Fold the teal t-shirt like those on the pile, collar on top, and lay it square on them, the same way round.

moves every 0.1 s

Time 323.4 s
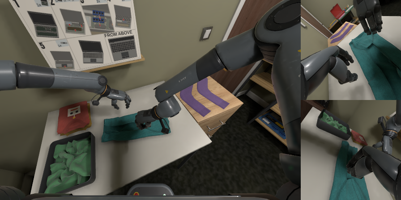C549 R492633322492600502402492517000t516541622i524552625m506551625r487551621e564514306 L457630356500600500404500471038t517480623i526427625m506426625r485426621e396528293 E500549

R532502514499493498500 L482502493500499499500
R529503514500494498500m500499500 L482503493
R526503512500494499500 L482503493
R524503512500493499500 L484503493
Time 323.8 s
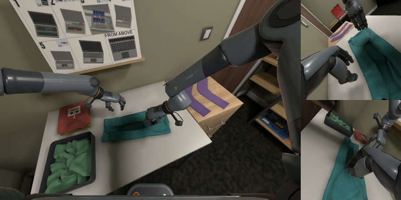C549 R505635327494600500400494507000t516541622i524552625m506551625r487551621e564511305 L449631353501600501404501470038t517480623i526427625m506426625r485426621e391530288 E500549

R520503510500493499500t501503500 L485504493500499500500
R515504509500494499500 L485504492
R513506508500495499500m500500499 L484504492500499499500
R511507508500496499500 L484505492
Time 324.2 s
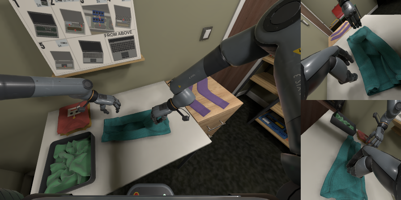C549 R512637331495600500400495498000t516541623i524552625m506551624r487551621e563512305 L442633349502600501405502469038t517480623i526427625m506426625r485426621e387531283 E500549

R509508508500496499500 L486504492e495501493
R508509508500496499500i500498499 L487504492e496500494
R507509507501496499500 L488504493
R506509507501496499500 L488505492500499499500
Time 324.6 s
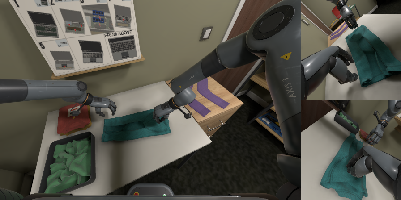C549 R515641334496600500400496492000t516542623i524552625m506551624r487551621e562515307 L436635346502600501405502469038t517480623i526427625m506426625r485426621e384531280 E500549

R504509506500496499500 L489504493
R502507504500497500500 L491503494
hold
hold
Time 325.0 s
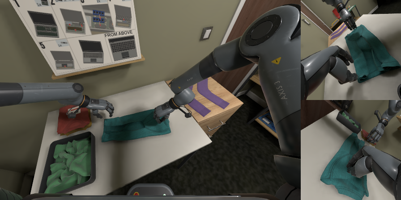C549 R516643336496600500401496489000t516542623i524552625m506551624r487551621e562519308 L433636344503600501405503468038t517480623i526427625m506426625r485426621e383532277 E500549

hold
hold
R499499502500504499500t500502499r500501500
R498498503500508499500t500495500i500504501m500506501r499506501
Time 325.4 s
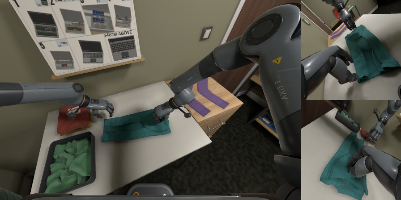C549 R516643336497600500400497491000t516542623i524552625m506551624r487551621e561518308 L433636344503600501405503468038t517480623i526427625m506426625r485426621e383532277 E500549

R498498504500511500500t500485501i501512501m500511501r499511500
R498498504500512500500t500479501i502517501m500520501r498520500
R498498504500513499500i501515500m500516500
R497498505500513499500i501511499
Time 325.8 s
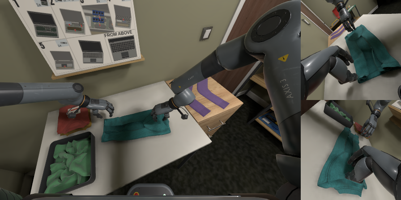C549 R514642338498600500401498511032t516522624i526570626m506571625r485571621e563517307 L433636344503600501405503468038t517480623i526427625m506426625r485426621e383532277 E500549

R497498505499513500500t501497500i500505499
R497499506500514500500
R497499506500514499500m500501500
R497500505500514499500
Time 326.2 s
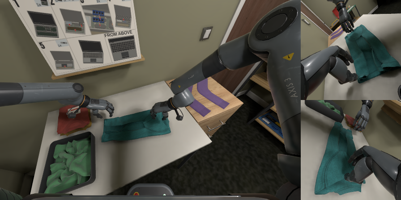C549 R513642341499600500405499531037t517520624i526573625m506573625r485573621e564516307 L433636344503600501405503468038t517480623i526427625m506426625r485426621e383532277 E500549

R497500505500515499500
R497500506500515499500
R497500506500515500500
R498501506499515500500
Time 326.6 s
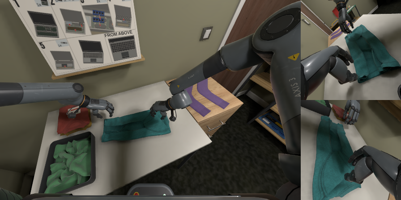C549 R512642343500600500415500552037t517520624i526573625m506573625r485573621e567517307 L434636344503600501405503468038t517480623i526427625m506426625r485426621e383532277 E500549

R498502506499514500500
R497502506500514499500
R497503506499514499500
R497503505499513500500
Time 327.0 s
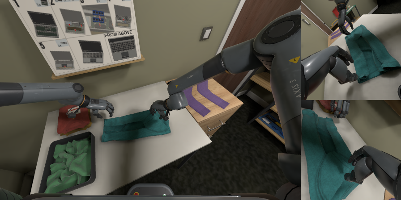C549 R511643346501600498426502567037t517520624i526573625m506573625r485573621e569520307 L433636344503600501405503468038t517480623i526427625m506426625r485426621e383532277 E500549

R497503505500512500500
R498504505500512499500
R499504505500511499500
R498503505500510500500
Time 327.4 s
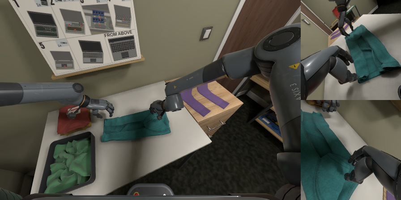C549 R510645348502600497441503580037t517520624i526573625m506573625r485573621e573525308 L433636344503600501405503468038t517480623i526427625m506426625r485426621e383532277 E500549

R498501503500506500500
hold
R500500500
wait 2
R498501499
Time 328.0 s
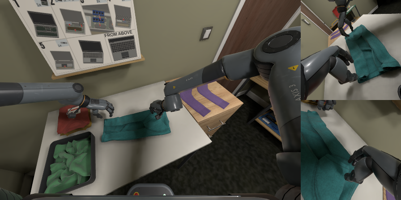C549 R510645349502600497443503582037t517520624i526573625m506573625r485573621e574527308 L433636344503600501405503468038t517480623i526427625m506426625r485426621e383532277 E500549

R496502498
R494503497500499500500
R494504497
R495504498500499500500
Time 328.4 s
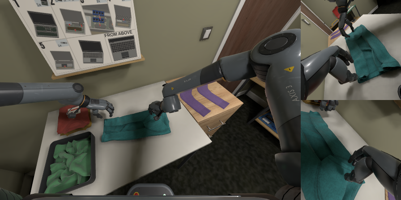C549 R507646348502600497443503582037t517520624i526573625m506573625r485573621e573529309 L433636344503600501405503468038t517480623i526427625m506426625r485426621e383532277 E500549

R496504499
R497505499
R498506499
R499506499
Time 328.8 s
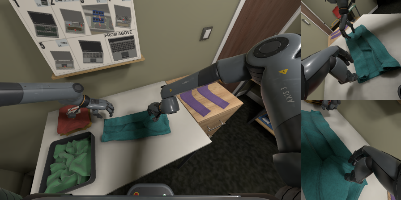C549 R506648347502600497442503581037t517520624i526573625m506573625r485573621e572531309 L433636344503600501405503468038t517480623i526427625m506426625r485426621e383532277 E500549

R500505500
R500505500
R500504500
hold
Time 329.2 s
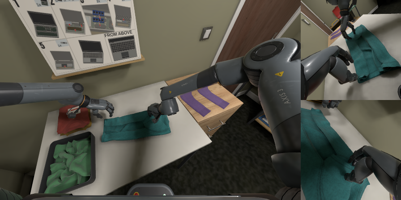C549 R506651347502600497442503581037t517520624i526573625m506573625r485573621e572533310 L433636344503600501405503468038t517480623i526427625m506426625r485426621e383532277 E500549

hold
hold
Rt500505500i500495500m500494500r500495500
hold
Rt500505500i500495500m500494500r500495500
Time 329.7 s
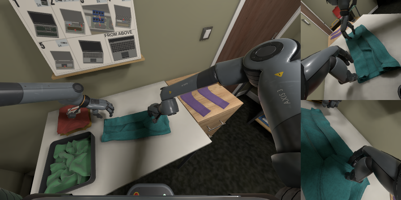C549 R506651347502600497442503582028t517524624i525569625m506568625r485569621e572533310 L433636344503600501405503468038t517480623i526427625m506426625r485426621e383532277 E500549

Rt500504500i500495500m500494500r500495500
Rt500504500i500495500m500494500r500495500
Rt500504500i500495500m500494500r500495500
Rt500504500i499495500m500494500r500494500
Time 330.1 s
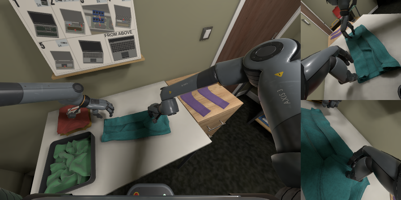C549 R506651347502600497442503582017t517529624i525563625m506561625r486563621e572533310 L433636344503600501405503468038t517480623i526427625m506426625r485426621e383532277 E500549

Rt500505500i499495500m500494500r500494500
Rt500505500i499494500m500494500r501494500
Rt500505500i499494500m500494499r501494500
Rt500505500i499494500m500494500r501494500
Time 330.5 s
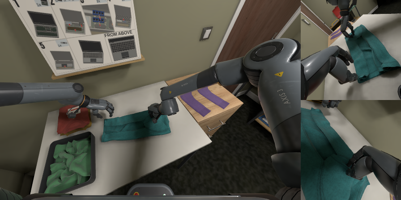C549 R506651347502600497442503582005t517534624i524556625m506554625r487555621e572533310 L433636344503600501405503468038t517480623i526427625m506426625r485426621e383532277 E500549

Rt500505500i499494500m500494500r501494500
Rt500505500i499494499m500494500r501494500
Rt500506499i499494498r500495499
Rt500508500
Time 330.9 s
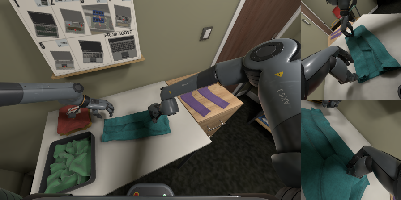C549 R506651347502600497442503582000t517536625i524551625m506550626r487548621e572533310 L433636344503600501405503468038t517480623i526427625m506426625r485426621e383532277 E500549

Rt501510497i500495498m500496497
Rt503524490i499487495m500491495
Rt505536482i498478491m500487493
Rt505539480i498477489m500487493
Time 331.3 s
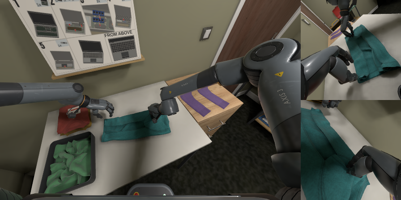C549 R506651347502600497442503582000t516538624i524549624m506549626r487548621e572533310 L433636344503600501405503468038t517480623i526427625m506426625r485426621e383532277 E500549

hold
R501501499
hold
hold
hold
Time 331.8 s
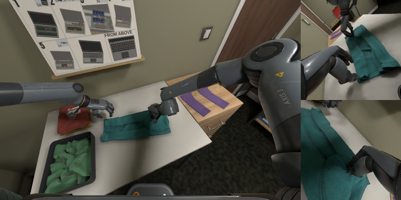C549 R506651347502600497442503582000t516539624i524548624m506549626r487548621e572533310 L433636344503600501405503468038t517480623i526427625m506426625r485426621e383532277 E500549

hold
R500500499
hold
R501500499
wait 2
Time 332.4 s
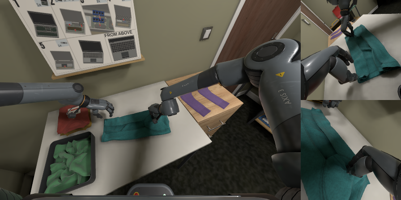C549 R506651347502600497442503582000t516539624i524548624m506549626r487548621e573533310 L433636344503600501405503468038t517480623i526427625m506426625r485426621e383532277 E500549

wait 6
R500498500
R500496501
R500495502
R500495501
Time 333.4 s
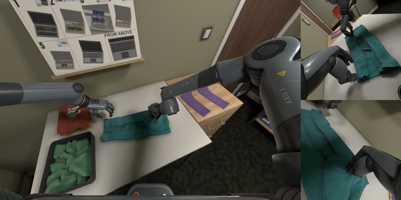C549 R506650347502600497442503581000t516539624i524548624m506549626r487548621e572532309 L433636344503600501405503468038t517480623i526427625m506426625r485426621e383532277 E500549

R499493501
R499492502
R499493502
R499494501
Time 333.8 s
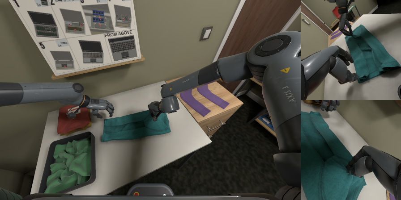C549 R506646348502600497442503582000t516539624i524548624m506549626r487548621e572529309 L433636344503600501405503468038t517480623i526427625m506426625r485426621e383532277 E500549

R500495501
R500496501
hold
R500499500
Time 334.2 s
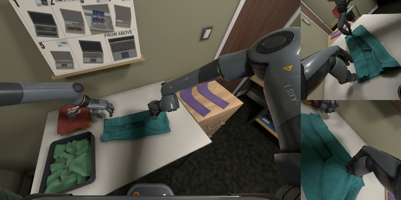C549 R506645348502600497442503581000t516539624i524548624m506549626r487548621e571527309 L433636344503600501405503468038t517480623i526427625m506426625r485426621e383532277 E500549

hold
hold
R499499502
R498498503
R498498504
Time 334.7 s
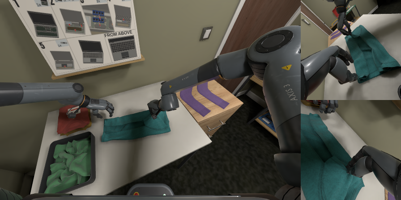C549 R505644349502600497442503582000t516539624i524548624m506549626r487548621e570527309 L433636344503600501405503468038t517480623i526427625m506426625r485426621e383532277 E500549

R498498506
R497498506
R497499505
R497499506
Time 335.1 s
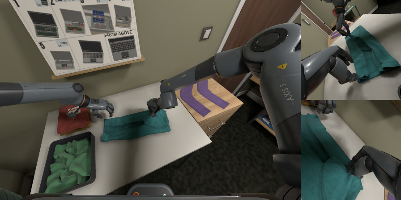C549 R504644351502600497442503581000t516539624i524548624m506549626r487548621e568526309 L433636344503600501405503468038t517480623i526427625m506426625r485426621e383532277 E500549

R497499506
R498500505501499501500
R499501504502500502500
R499502504503500502500
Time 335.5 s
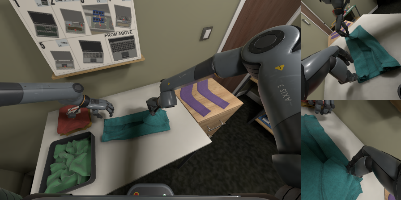C549 R503644354500600499442501581000t516539624i524548624m506549626r487548621e568527310 L434636344503600501405503468038t517480623i526427625m506426625r485426621e383532277 E500549

R498503504503500502500
R498504504503500502500
R499504503503500502500
R499504502502500502500
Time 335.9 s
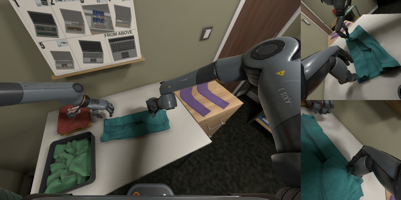C549 R502646355497600503442496581000t516539624i524548624m506549626r487548621e571532310 L433636344503600501405503468038t517480623i526427625m506426625r485426621e383532277 E500549

R499504502502500501500
R500504502502500501500
R499504502502500501500
hold
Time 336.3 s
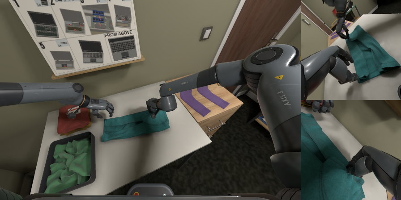C549 R502647356496600506442493581000t516539624i524548624m506549626r487548621e574536310 L433636344503600501405503468038t517480623i526427625m506426625r485426621e383532277 E500549

hold
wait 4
R500501500t505530485i499486493m500492495r500504501
R500501500500500501500t502509495i501505500m500507498r499512501
R499501501t501487499i502518501m500518499r498521501
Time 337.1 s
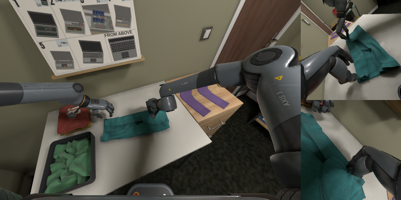C549 R502648356496600506442493581000t516540623i524550625m506551625r487552621e574537310 L433636344503600501405503468038t517480623i526427625m506426625r485426621e383532277 E500549

R499500502t501480500i502521501m500521500
R499500502501500500500t501478501i502519499m500518500r499508499
R499500502t500489501m500509500r499507499
R499500501t500497500i500504500m500502500
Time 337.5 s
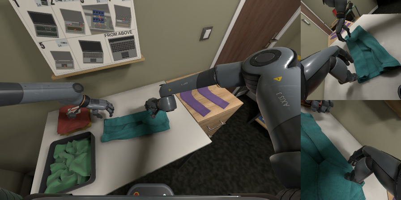C549 R501648357495600507442492581037t517520623i526572624m506573624r485569621e574538310 L433636344503600501405503468038t517480623i526427625m506426625r485426621e383532277 E500549

R498500502
R498500503501500501500t500501500
R498500504
R498500505
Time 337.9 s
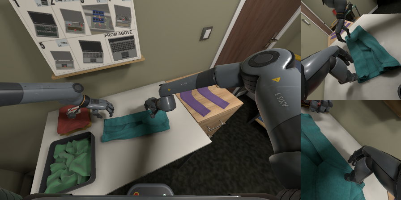C549 R500648359494600508442491581037t517520624i526573625m506573625r485573621e573539310 L433636344503600501405503468038t517480623i526427625m506426625r485426621e383532277 E500549

R497500506
R495500506
R495499505501500501500
R497499504
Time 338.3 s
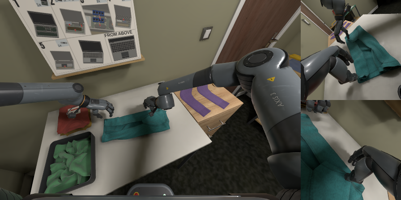C549 R499648361494599508442490581037t517520624i526573625m506573625r485573621e571539311 L433636344503600501405503468038t517480623i526427625m506426625r485426621e383532277 E500549

R498498502
R498496501500499500500
R498491500500497500500
R498487499500496500500
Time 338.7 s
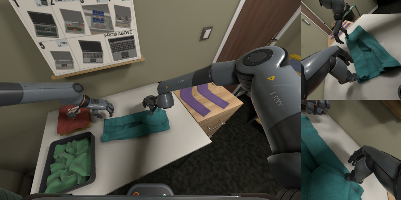C549 R498647362494599508441490580037t517520624i526573625m506573625r485573621e570537311 L433636344503600501405503468038t517480623i526427625m506426625r485426621e383532277 E500549

R497487498500495500500
R496488497501492500500
R494489493501490500500
R492490490500488501500
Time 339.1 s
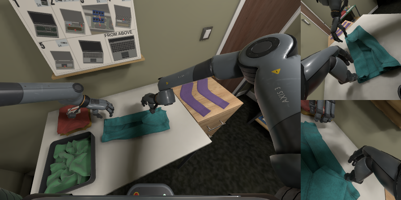C549 R496641360493599509432489572037t517520624i526573625m506573625r485573621e567530310 L433636344503600501405503468038t517480623i526427625m506426625r485426621e383532277 E500549

R489491486500488501500
R487492482500488500500
R484492479500487500500
R483492478500487501500
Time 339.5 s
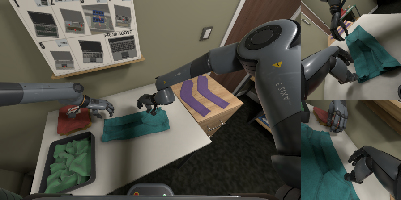C549 R490637353490599507420488558037t517520624i526573625m506573625r485573621e563524310 L433636344503600501405503468038t517480623i526427625m506426625r485426621e383532277 E500549

R483494477501488501500
R482495476501488501500
R482496478500487500500
R481496479500487500500
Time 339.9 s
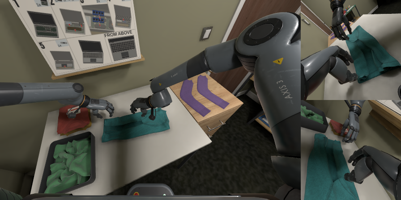C549 R483635344488599506411486544037t517520624i526573625m506573625r485573621e559521309 L433636344503600501405503468038t517480623i526427625m506426625r485426621e383532277 E500549

R482498481500489500500
R482499482500489501500
R482500482500490501500
R481500483500491501500
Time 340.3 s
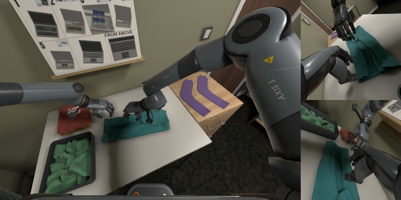C549 R475634336486599504405486528037t517520624i526573625m506573625r485573621e553520309 L434636345503600501405503468038t517480623i526427625m506426625r485426621e383532277 E500549

R480500483500491501500
R479500483500491501500
R479500483500491501500
R479501483500491501500
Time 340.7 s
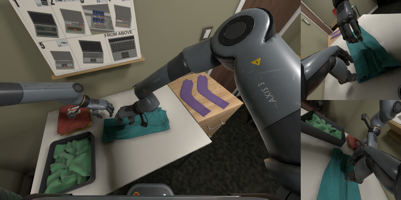C549 R465634328484599502402484513037t517520624i526573625m506573625r485573621e545520309 L433636344503600501405503468038t517480623i526427625m506426625r485426621e383532277 E500549

R479501484500491501500
R480501486500492500500
R481501487500492500500
R481501488500492501500
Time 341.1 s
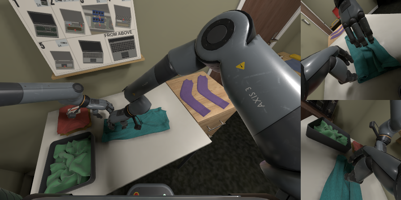C549 R457635322484599500401484502037t517520624i526573625m506573625r485573621e536521307 L433636344503600501405503468038t517480623i526427625m506426625r485426621e383532277 E500549

R483501490500491501500
R484501493500492501500
R485502494500494501500
R486502495500495501500
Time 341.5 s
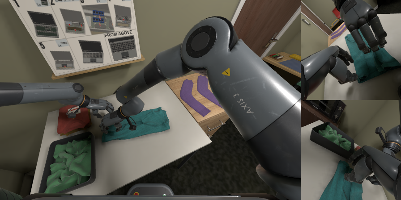C549 R449635318483598498402482489037t517520624i526573625m506573625r485573621e529523306 L433636344503600501405503468038t517480623i526427625m506426625r485426621e383532277 E500549

R488503497500496501500
R489504498500496502500
R489504498500496502500
R489505499500497501500
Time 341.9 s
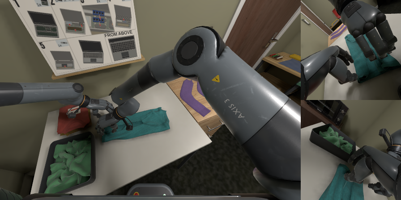C549 R443637317481598496404480483037t517520624i526573625m506573625r485573621e525526305 L433636344503600501405503468038t517480623i526427625m506426625r485426621e383532277 E500549

R490505500500497501500
R492505501500497501500
R495503501500498501500
hold
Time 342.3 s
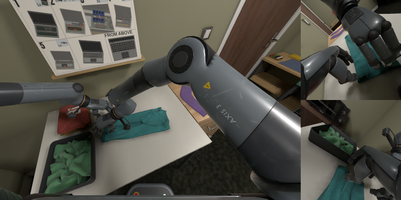C549 R440639317480598495405479479037t517520624i526573625m506573625r485573621e522530305 L434636344503600501405503468038t517480623i526427625m506426625r485426621e383532277 E500549

hold
hold
hold
Re507503504
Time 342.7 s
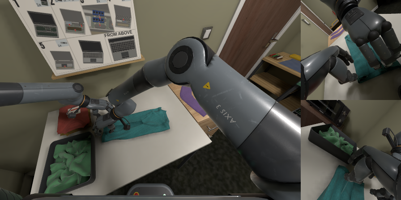C549 R440639317479598495405479479037t517520624i526573625m506573625r485573621e522530305 L433636344503600501405503468038t517480623i526427625m506426625r485426621e383532277 E500549

Re511505506
Re511504505
R501501500m500501500r500501500e509506505 L501501500
R501502500500500499500e506504503 L501502500
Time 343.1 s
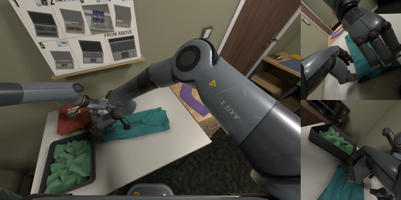C549 R440639317479598495405479479037t517520624i526573625m506573625r485573621e527532307 L433636344503600501405503468038t517480623i526427625m506426625r485426621e383532277 E500549

R502504499 L502505500
R502505499501500499500 L502507500
R502507499501500498500 L502508500
R502508499 L503508500
